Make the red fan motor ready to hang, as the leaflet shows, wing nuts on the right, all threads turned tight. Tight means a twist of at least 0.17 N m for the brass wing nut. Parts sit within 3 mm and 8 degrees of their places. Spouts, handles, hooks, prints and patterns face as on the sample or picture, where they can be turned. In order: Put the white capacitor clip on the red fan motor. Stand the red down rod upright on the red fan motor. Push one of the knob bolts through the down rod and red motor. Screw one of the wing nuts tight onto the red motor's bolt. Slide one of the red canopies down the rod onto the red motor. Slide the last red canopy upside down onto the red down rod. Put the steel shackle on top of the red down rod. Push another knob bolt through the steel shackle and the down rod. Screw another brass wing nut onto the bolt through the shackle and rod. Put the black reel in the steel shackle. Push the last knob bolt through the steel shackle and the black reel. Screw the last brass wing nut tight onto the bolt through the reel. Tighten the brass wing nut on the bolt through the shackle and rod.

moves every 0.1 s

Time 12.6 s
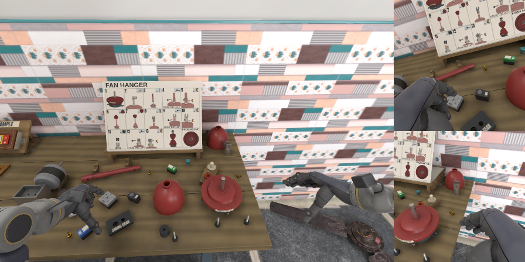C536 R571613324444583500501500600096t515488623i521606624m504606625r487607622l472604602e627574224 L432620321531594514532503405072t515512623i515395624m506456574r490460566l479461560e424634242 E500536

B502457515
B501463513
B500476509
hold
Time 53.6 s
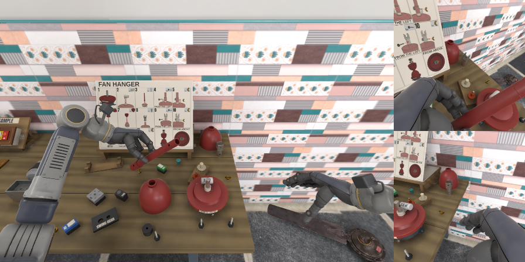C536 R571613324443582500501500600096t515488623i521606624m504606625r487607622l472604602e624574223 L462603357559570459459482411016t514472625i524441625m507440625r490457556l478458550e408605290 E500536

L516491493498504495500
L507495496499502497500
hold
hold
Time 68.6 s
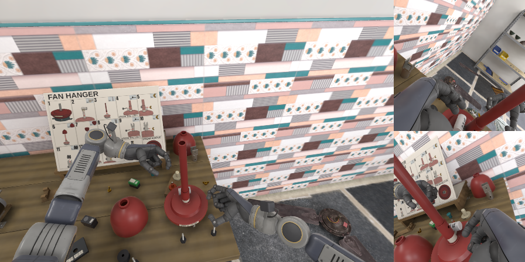C536 R506629325409541493491496599029t517515609i516576608m506544574r490540566l479539560e613607249 L470614354567540437436488424035t515478624i523428626m507429625r490460566l479461560e417609292 E500536

R477497478502494492500t500510496i501490499e498500511 L485498498509492511500
R479498482502495492500t501510499i501495500e483525495 L487498499507493509500
R481499483502496492500t501510500i501495500 L488498498507493508500
R476499482503494489500t500502500i500498499 L485498498509492510500
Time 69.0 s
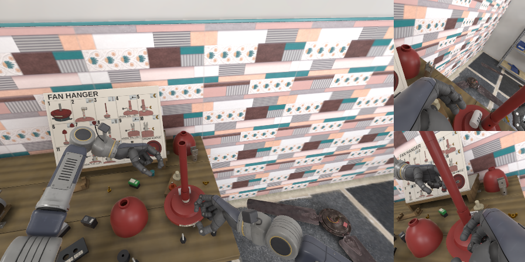C536 R497629317416552488483494598014t517527607i517568608m506544574r490540566l479539560e608613250 L464614354566556451447489416035t515478624i523428626m507429625r490460566l479461560e411611286 E500536

R461500478504491484500t499502498i501492497m500500498r500500498l500500498 L479498498512488516500
R453502477505489480500t500499499i500497500m500500501r500499500l500500499 L476498498514486518500
R456504482505490481500t500502500m500500501r500500501e449527533 L480499497512489514500
R461506487504491484500t501503500i501497500m500500501r500500501e450520530 L485499498509492511500
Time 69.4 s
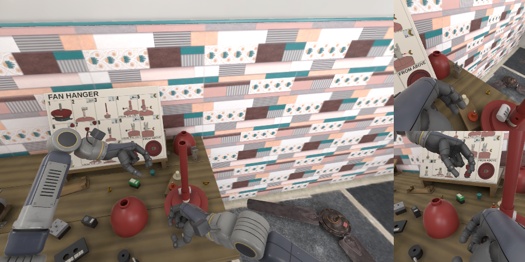C536 R479630309435574481466495594011t517528606i518564608m506543574r490540566l479539559e590624262 L454614354558578475465496406035t515478624i523428626m507429625r490460566l479461560e407615278 E500536

R463509489503492485500t500500501i500501500l500500501e458504539 L488500498507493510500
R460510489504492485500t501500500i500501500e462491549 L491499499506494508500
R461509489504492487500t500500501e463486548 L494499499504496505500
R470507491503494491500t500501500 L497500499502498502500
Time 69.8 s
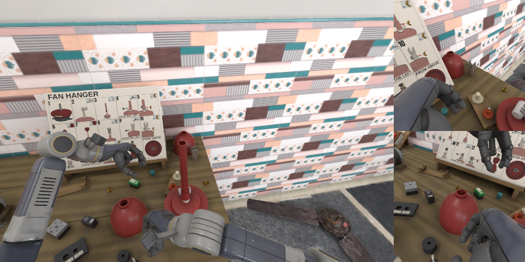C536 R463635305455586478455499589010t518529607i518565607m506543574r490540566l478539560e573623281 L450615355551585486473500404035t515478624i523428626m507429625r490460566l479461560e406616274 E500536

R482504494502496495500
R493501497
hold
hold
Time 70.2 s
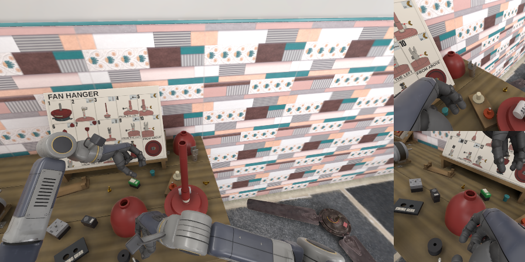C536 R460636304458588478453500588010t517529606i518565607m506543574r490540566l478539560e568621286 L450615355551585486474500404035t515478624i523428626m507429625r490460566l479461560e406616274 E500536

R501500498500500500500
L501499499
hold
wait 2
R502500500 L502499499
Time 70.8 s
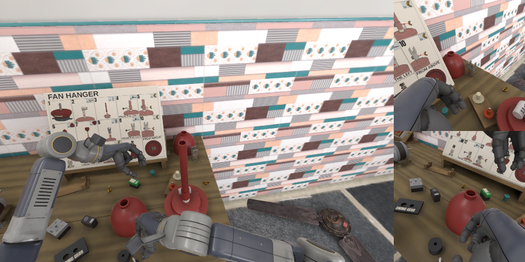C536 R460636304458588478453500588010t517529606i518565607m506543574r490540566l478539560e568621286 L450615355551585486474500404035t515478624i523428626m507429625r490460566l479461560e406616274 E500536

hold
hold
L501499498
hold
hold
